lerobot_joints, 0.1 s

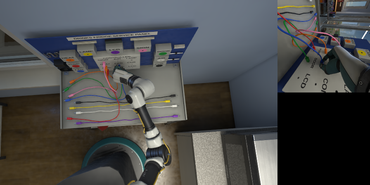R joints 13 29 104 57 -58 -91, 575 -300 157, 78 -14 -60, 20 98 3, 0, tips 18 40 123, 15 60 126, 7 45 62, -10 43 56, -22 42 51. Torso joints 440. Base. Camera 236 -289 1270, 17 -6 -98, -32 -95 0
{"j1.pos": 13.2, "j2.pos": 28.6, "j3.pos": 103.6, "j4.pos": 57.3, "j5.pos": -58.2, "j6.pos": -91.5, "grip.pos": 0, "thumb_x.pos": 18.0, "thumb_y.pos": 39.7, "thumb_z.pos": 122.9, "index_x.pos": 15.3, "index_y.pos": 60.5, "index_z.pos": 126.4, "middle_x.pos": 6.8, "middle_y.pos": 45.0, "middle_z.pos": 62.4, "ring_x.pos": -10.3, "ring_y.pos": 43.0, "ring_z.pos": 56.0, "little_x.pos": -21.9, "little_y.pos": 42.1, "little_z.pos": 50.9, "t1.pos": 440.2, "forward.pos": 0.0, "left.pos": 0.0, "turn_left.pos": 0.0}

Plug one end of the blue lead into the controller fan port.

{"j1.pos": 13.0, "j2.pos": 28.7, "j3.pos": 104.0, "j4.pos": 57.1, "j5.pos": -58.1, "j6.pos": -91.1, "grip.pos": 0, "thumb_x.pos": 19.0, "thumb_y.pos": 39.7, "thumb_z.pos": 122.9, "index_x.pos": 15.3, "index_y.pos": 60.5, "index_z.pos": 127.4, "middle_x.pos": 6.7, "middle_y.pos": 45.0, "middle_z.pos": 62.8, "ring_x.pos": -10.7, "ring_y.pos": 42.6, "ring_z.pos": 55.5, "little_x.pos": -21.2, "little_y.pos": 41.2, "little_z.pos": 51.2, "t1.pos": 440.3, "forward.pos": 0.0, "left.pos": 0.0, "turn_left.pos": 0.0}
